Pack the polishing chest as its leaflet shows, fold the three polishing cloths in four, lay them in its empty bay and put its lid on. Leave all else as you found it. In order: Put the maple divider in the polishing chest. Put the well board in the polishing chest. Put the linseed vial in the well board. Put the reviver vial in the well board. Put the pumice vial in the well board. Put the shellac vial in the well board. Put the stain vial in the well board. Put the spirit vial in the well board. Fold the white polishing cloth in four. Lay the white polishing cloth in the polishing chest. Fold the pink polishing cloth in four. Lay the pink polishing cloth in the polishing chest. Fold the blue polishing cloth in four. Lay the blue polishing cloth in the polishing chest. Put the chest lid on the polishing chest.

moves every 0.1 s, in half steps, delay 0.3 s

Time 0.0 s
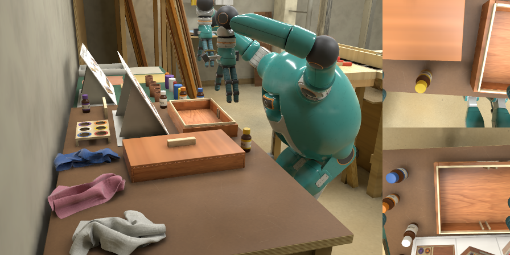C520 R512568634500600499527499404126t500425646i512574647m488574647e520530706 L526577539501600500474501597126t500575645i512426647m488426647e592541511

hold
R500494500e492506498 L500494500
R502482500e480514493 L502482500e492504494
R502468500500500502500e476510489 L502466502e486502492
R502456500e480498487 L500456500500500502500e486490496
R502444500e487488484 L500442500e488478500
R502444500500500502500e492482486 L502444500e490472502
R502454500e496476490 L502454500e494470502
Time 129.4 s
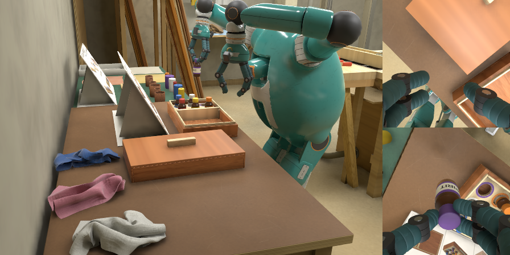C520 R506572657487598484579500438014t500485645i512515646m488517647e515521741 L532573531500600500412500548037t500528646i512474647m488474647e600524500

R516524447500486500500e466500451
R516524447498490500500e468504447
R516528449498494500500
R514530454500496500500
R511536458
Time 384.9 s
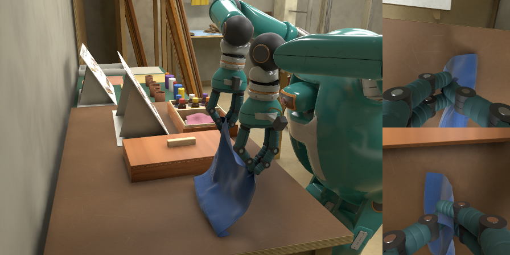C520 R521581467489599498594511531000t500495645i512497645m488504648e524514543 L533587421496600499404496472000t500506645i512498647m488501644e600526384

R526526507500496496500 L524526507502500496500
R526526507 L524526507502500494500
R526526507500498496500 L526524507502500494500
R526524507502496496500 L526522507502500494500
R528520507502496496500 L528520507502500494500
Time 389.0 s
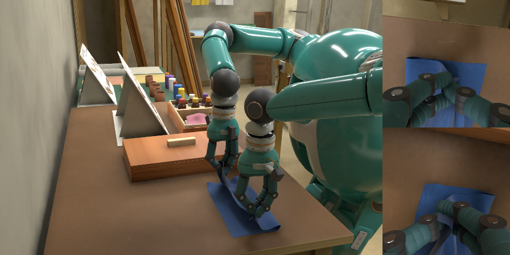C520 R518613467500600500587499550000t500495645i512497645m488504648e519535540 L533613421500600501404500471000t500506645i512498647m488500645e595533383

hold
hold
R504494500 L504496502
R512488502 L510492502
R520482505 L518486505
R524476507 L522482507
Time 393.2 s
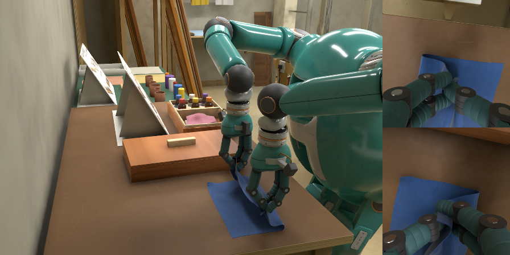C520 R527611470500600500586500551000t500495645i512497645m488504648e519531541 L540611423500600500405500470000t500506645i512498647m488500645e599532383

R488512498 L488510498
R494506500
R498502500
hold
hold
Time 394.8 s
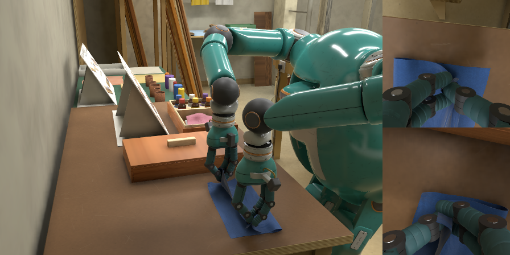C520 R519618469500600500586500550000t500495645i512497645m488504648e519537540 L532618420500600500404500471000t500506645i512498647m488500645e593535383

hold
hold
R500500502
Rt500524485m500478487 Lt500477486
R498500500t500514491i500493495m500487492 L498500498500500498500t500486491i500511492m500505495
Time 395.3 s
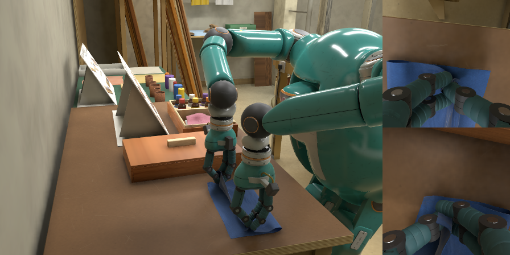C520 R518619469499600500586500550000t500495645i512497645m488504648e519538540 L532620420499600500404499471000t500506645i512498647m488500645e593536383

R498500498500500498500t500496498i500511500m500505497 Lt500506499i500492498m500488501
R496500496t500483500i500520501m500517499 L496500500t500520501i500479499m500480502
R494498496t500480502m500519500 L496498500t500523502i500477500m500476503
R494498498t500480502i500524502m500517501 L494496500i500481501m500481502
R492498498t500492501i500512501m500508500 Lt500507500i500491500m500490500
R492498498t500498500i500506500m500502500 L494498500t500501500m500496500
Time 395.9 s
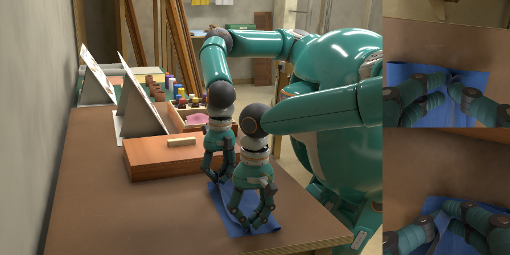C520 R517619468500600501586499550013t500483645i512512646m488516646e519539540 L531619420500600500404500471020t500521645i512483646m488484646e592536384

R492496498t500502500 L494498498
R492496498i500499500m500499500 L494496498
R490496498 L494496500
R490496498 L494494500
R492494498 L494492498
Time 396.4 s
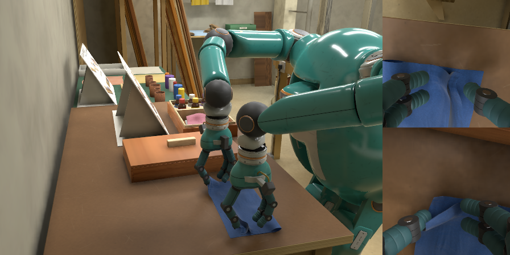C520 R515618467500600500586499550030t500476646i512523646m488523647e519539539 L530619419500600500404500471036t500527645i512474646m488474647e591536384

R492490498 L494490498500498500500
R492488498 L496490498
R494486498 L496486500
R496482498 L498482500
R498476498 L498478500
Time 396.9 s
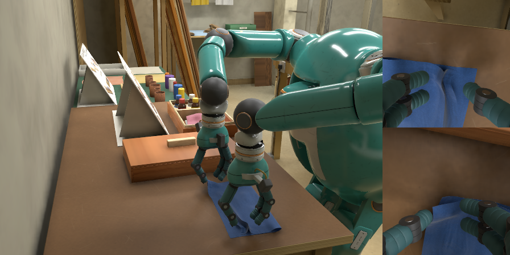C520 R513616467500600500586499550029t500476646i512522646m488523647e519539539 L528616419500600500405500470036t500527645i512474646m488474647e591536384

R500474500e502476502 L500474500
R502470500 L502468500
R504466500 L504466502
R508462498 L506464502
R512466496 L508466502
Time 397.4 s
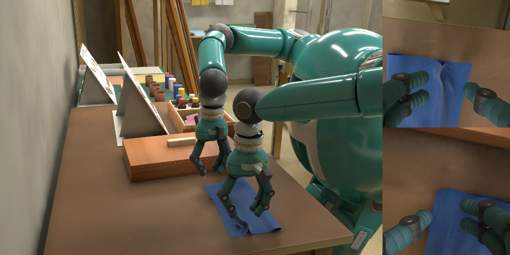C520 R512610467500600500586500550029t500476646i512522646m488523647e520534539 L528610419500600500405500470036t500527645i512474646m488474647e592534384

R512472494 L508474502
R510480494 L506482502
L504490500
R502498500
L500500500
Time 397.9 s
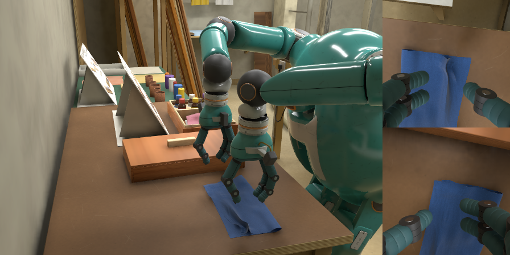C520 R515602466500600500586500550029t500476646i512522646m488523647e521530539 L530602420500600500405500470036t500527645i512474646m488474647e594531384

hold
R500500500498502500500t500496500i500504500m500504500
R502500498498508500500t500487500i500513500m500512500 L502498498
R502500494500514500500t500481500i500519500m500519500 L504496494
R506498490500524500500i500516500 L506492490
R508498488500530500500 L506492488
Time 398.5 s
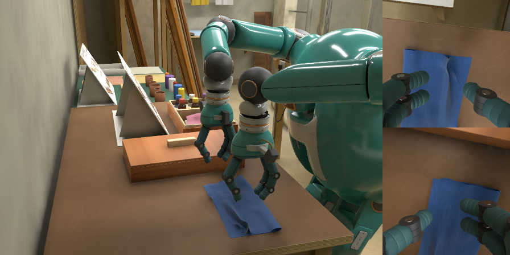C520 R516601466500600500588500548037t500472646i512526647m488526647e520530540 L530601419500600500405500470036t500527645i512474646m488474647e595531384

R508500488500532500500e508492488 L508490486
R508500488500534500500e510490488 L508490486
R508500488498534500500 L508490486
R508498488498532500500 L508490486
R508500490500532500500 L508492486
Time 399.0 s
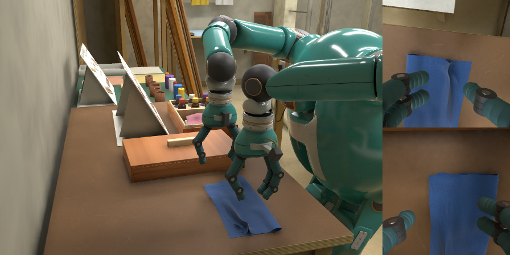C520 R517601463501600500596500526067t500457646i512542647m488542647e522528536 L532599417500600500405500470036t500527645i512474646m488474647e598529383

R508498488500534500500 L508492488
R508500488500534500500 L508490486
R508500488500532500500 L508490486
R508500488498532500500e508492488 L508490486
R508500488498532500500e510488486 L508492486
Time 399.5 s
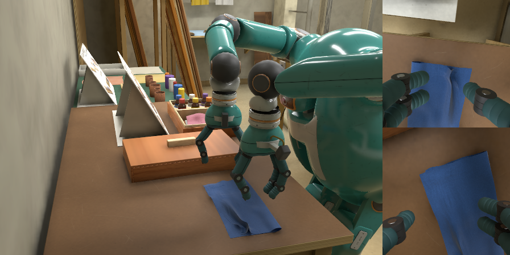C520 R520601460501600499600499495068t500457646i512542647m488542647e524528534 L534597413500600500405500470036t500527645i512474646m488474647e603528383

R508498488500532500500e510494486 L508490486
R508498488500534500500 L506490488502502500500
R508504488498534500500 L506492488
R508510488498532500500 L508492486500500500500
R508512486500532500500 L510490486
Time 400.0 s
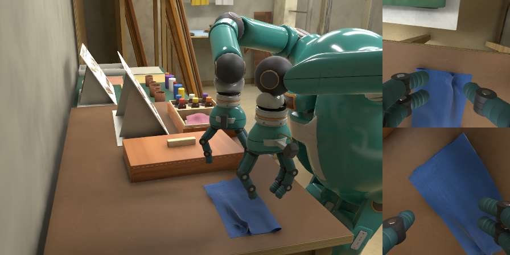C520 R522601457500600499594499465068t500457646i512542647m488542647e527527530 L537594409500600500404500470036t500527645i512474646m488474647e606527383

R508510486500532500500 L510492486
R508510486500532500500 L510494488
R508510486498534500500e511500484 L512494488
R508512486498534500500e513498482 L512494488
R506510486498532500500 L514494489
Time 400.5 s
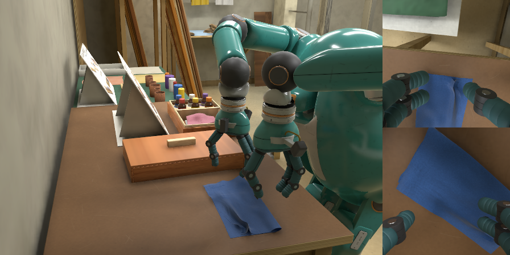C520 R524603453500600499578499437068t500457646i512542647m488542647e529528527 L539592406500600500404500471036t500527645i512474646m488474647e610526383

R508510486500532498500 L514494491
R508510486500532498500 L512494490
R508510486498534500500 L512494488
R508510486498534500500 L514494489
R506510486500532500500 L514494489
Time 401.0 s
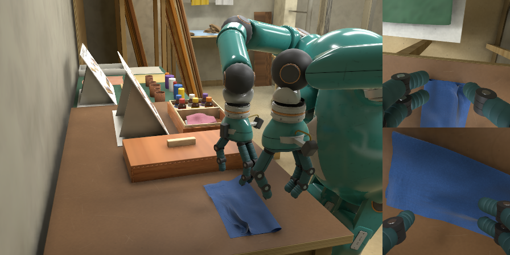C520 R527606450501600498555498416068t500457646i512542647m488542647e532529523 L543590403500600500404500471036t500527645i512474646m488474647e615525383

R508512486500530500500 L512494490
R506510490500526500500e512500486 L510496492
R504506492500520500500 L508496494
hold
hold
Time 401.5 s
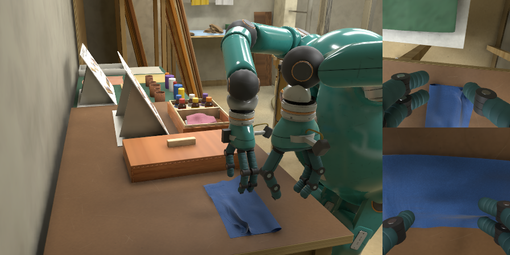C520 R529609446500600498525498403068t500457646i512542647m488542647e535531519 L546589400500600500404500471036t500527645i512474646m488474647e619524384

hold
hold
R500506500 L500500498
R500514500
R502524500
R502530500
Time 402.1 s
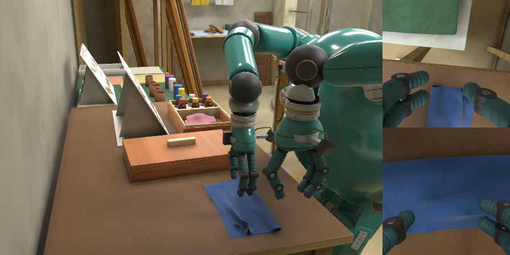C520 R529610445500600498521498402068t500457646i512542647m488542647e536531518 L547588399500600500404500471036t500527645i512474646m488474647e620524384

R502534500
R502532498
R502526498
R500518500
hold
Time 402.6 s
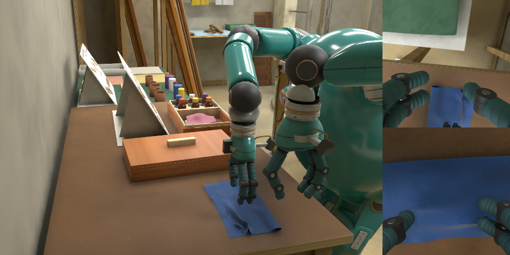C520 R530617445500600498521498402068t500457646i512542647m488542647e536536517 L547588399500600500404500471036t500527645i512474646m488474647e620524384

R500504500
hold
hold
hold
R500502500
R500504500
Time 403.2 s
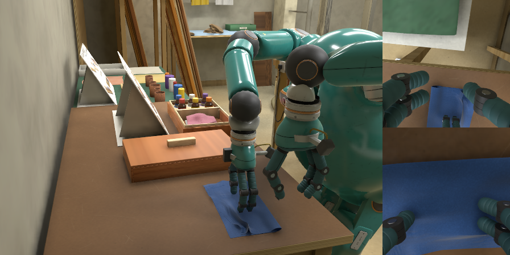C520 R530620445500600498521498402068t500457646i512542647m488542647e536538517 L547588399500600500404500471036t500527645i512474646m488474647e620524384

R500506500
R500504500
R500504500
R500504500
R500506500
R500506500
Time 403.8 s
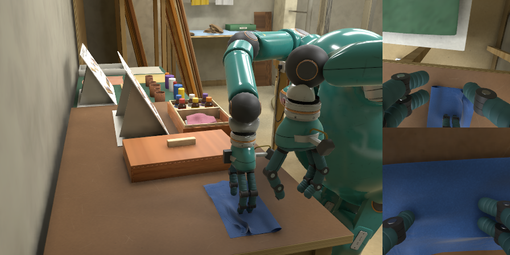C520 R530621445500600498521498402068t500457646i512542647m488542647e536539517 L547588399500600500404500471036t500527645i512474646m488474647e620524384

R500506500
hold
R500506500
Rt500499500i500501500
hold
hold
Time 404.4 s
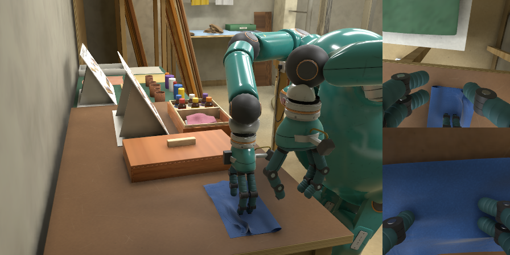C520 R530622445500600498521498402068t500457645i512542646m488542647e536539517 L547588399500600500404500471036t500527645i512474646m488474647e620524384

Rt500505500i500495500m500495500
hold
Rm500495500
Rt500505500i500495500m500495500
Rt500505500i500495500m500495500
Rt500505500i500495500m500495500
Rt500505500i500495500m500495500
Rt500505500i500495500m500495500
Rt500505500i500495500m500495500
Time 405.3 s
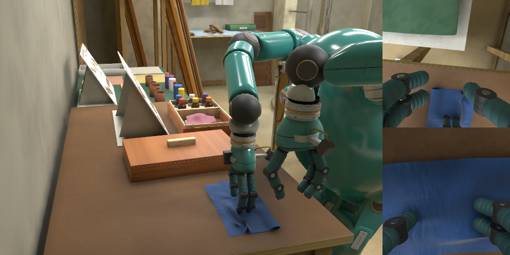C520 R530622445500600498521498402057t500461645i512536646m488535647e536539517 L547588399500600500404500471036t500527645i512474646m488474647e620524384

Rt500505500i500495500m500495500
Rt500505500i500496500m500495500
Ri500496500m500495500
Rt500504500i500496500m500495500
Rt500504500i500496500m500495500
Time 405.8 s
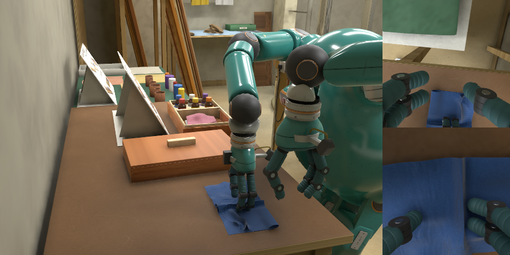C520 R530622445500600498521498402046t500467645i512530646m488529647e536539517 L547588399500600500404500471036t500527645i512474646m488474647e620524384

Rt500504500i500496500m500495500
Rt500504500i500496500m500495500
Rt500504500i500496500m500495500
Rt500504500i500496500m500495500
Rt500504500i500496500m500495500
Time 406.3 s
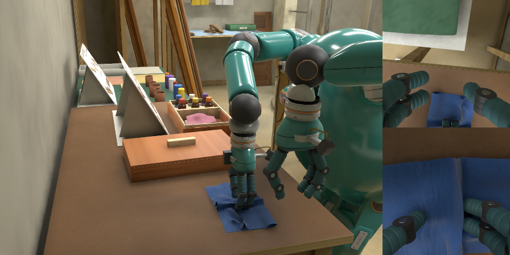C520 R530622445500600498521498402036t500471645i512524646m488523647e536539517 L547588399500600500404500471036t500527645i512474646m488474647e620524384

Rt500504500i500496500m500495500
Rt500504501i500496501m500495500
Ri500496501m500495500
Rt500504500i500495500m500494500
R502506500t500505500i500494500m500494500
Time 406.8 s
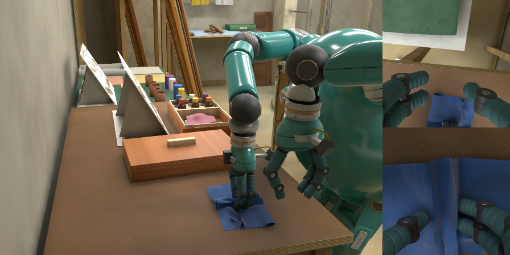C520 R530622445500600498521498402026t500475645i512519646m488517647e536539517 L547588399500600500404500471036t500527645i512474646m488474647e620524384

Rt500505500i500494500m500494500
Rt500505500i500495500m500494500
Rt500505500i500495500m500494500
R500506502t500505500i500495500m500494499
Rt500505500i500495500m500493499
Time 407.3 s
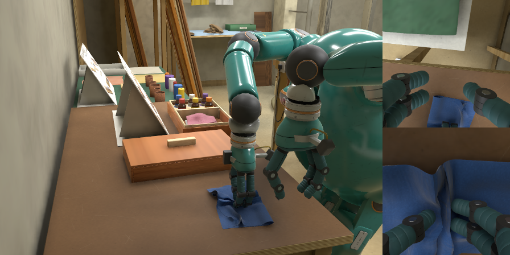C520 R530622445500600498521498402013t500481645i512512647m488510647e536539517 L547588399500600500404500471036t500527645i512474646m488474647e620524384

Rt500505500i500494500m500493499
Rt500501500i500494500
Ri500494499
Rt500503499i500497499m500497499
R500506502t500513495i500491495m500490495
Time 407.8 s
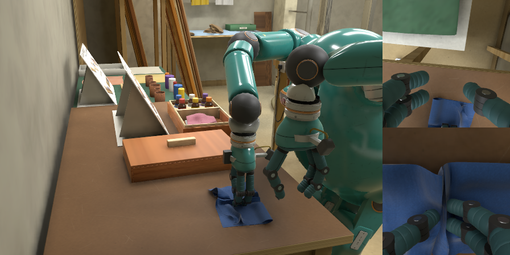C520 R530621445500600498521498402005t500484646i512507648m488505648e536539517 L547588399500600500404500471036t500527645i512474646m488474647e620524384

Rt500523490i500484492m500483491
Rt500528485i500480488m500478487
Rm500479488
hold
Ri500482490
hold
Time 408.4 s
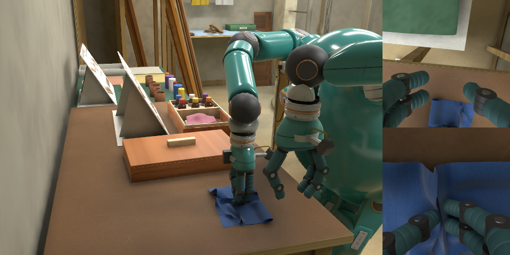C520 R529621445500600498521498402000t500486645i512503646m488503647e536539517 L547588399500600500404500471036t500527645i512474646m488474647e620524384

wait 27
R502508498
R502506498
R502506500
hold
hold
R502494500
R502486500
R502476500
R500464500
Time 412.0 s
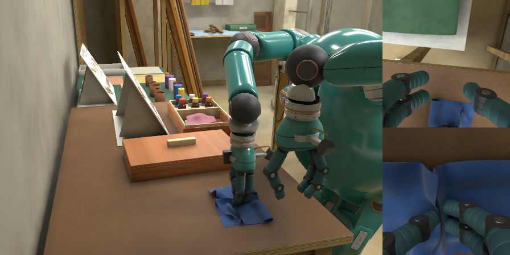C520 R530621445500600498521498402000t500486645i512503646m488503647e536539517 L547588399500600500404500471036t500527645i512474646m488474647e620524384

R500458500500500498500
R500458500
R502460500
R502460502
R502460506e500470506
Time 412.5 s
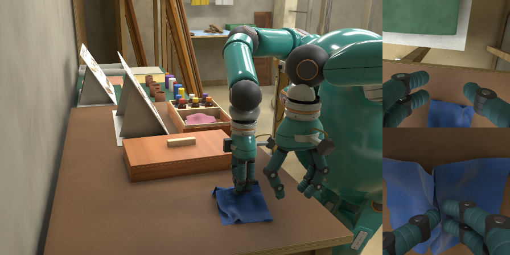C520 R530612445501600498521498402000t500486645i512503646m488503647e535534518 L547588399500600500404500471036t500527645i512474646m488474647e620524384

R504460510502498500500e502466508
R504462512
R504460512
R504462512502500500500
R504462512
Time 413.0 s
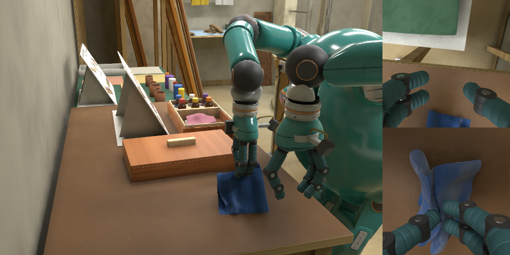C520 R531601447501600499522499403000t500486645i512503646m488503647e535526521 L547588399500600500404500471036t500527645i512474646m488474647e620524384

R504470508
R502478506
R502490504
hold
R500500500502498500500
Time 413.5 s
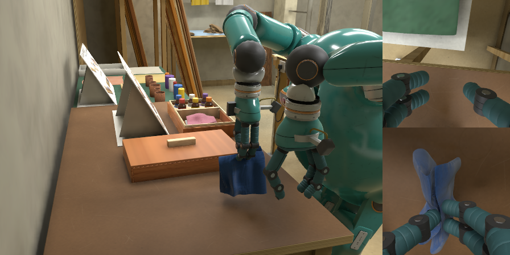C520 R531592450500600499522499403000t500486645i512503646m488503647e534520524 L547588399500600500404500471036t500527645i512474646m488474647e620524384

hold
R500500500500500500500
hold
hold
hold
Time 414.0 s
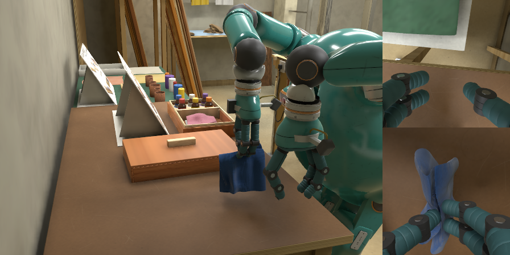C520 R532591450500600500523500403000t500486645i512503646m488503647e534520524 L547588399500600500404500471036t500527645i512474646m488474647e620524384

hold
hold
hold
hold
hold
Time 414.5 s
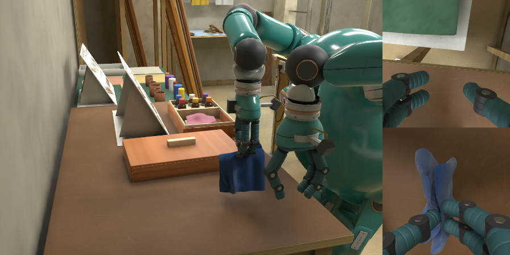C520 R531591450500600500523500403000t500486645i512503646m488503647e534520524 L547588399500600500404500471036t500527645i512474646m488474647e620524384

hold
hold
hold
hold
hold
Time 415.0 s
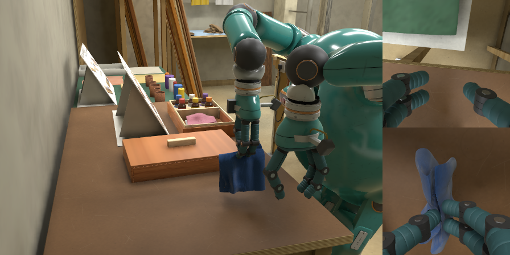C520 R531591450500600500523500403000t500486645i512503646m488503647e534520524 L547588399500600500404500471036t500527645i512474646m488474647e620524384

hold
hold
hold
R504500514
R507498530e487478528
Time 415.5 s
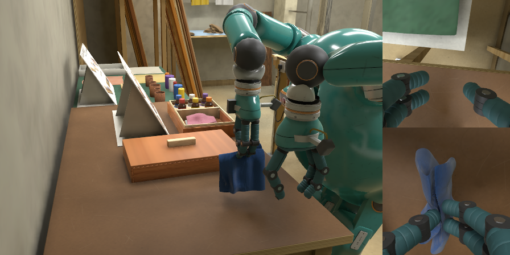C520 R531591450500600500523500403000t500486645i512503646m488503647e534520524 L547588399500600500404500471036t500527645i512474646m488474647e620524384

R508494546e483466541
R512492558
R514494567
R512492566
R512492564
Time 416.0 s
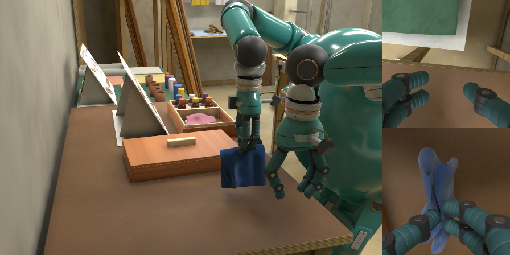C520 R534590461500600500523500403000t500486645i512503646m488503647e530514532 L547588399500600500404500471036t500527645i512474646m488474647e620524384

R512492564500502498500e488468558
R508496566e490472556
R500502566
R494506566
R490508568
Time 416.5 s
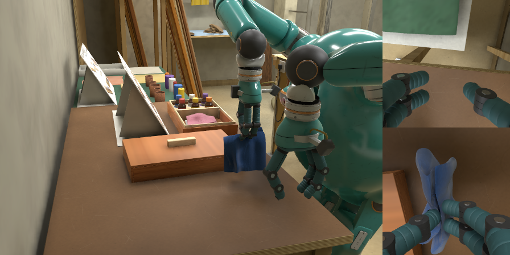C520 R536589477500600499522499402000t500486645i512503646m488503647e526506548 L547588399500600500404500471036t500527645i512474646m488474647e620524384

R490506566
R490506566e494490558
R490506566
R490506566
R490508566
